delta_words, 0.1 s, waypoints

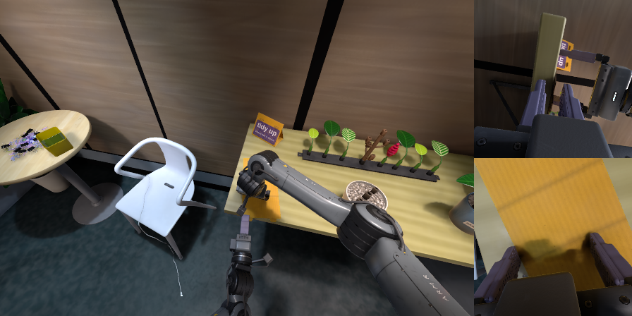R 68 703 421, 12 92 36, 96 -1 -29, 94. L 31 720 317, 11 -1 99, 0 -100 -1, 22. Base. Camera 720, 0 75 66, 100 0 0

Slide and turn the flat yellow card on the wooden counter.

R right 3 up 5 near 5 tipaway 0 L right 27 near 7 ccw 2 B500500500
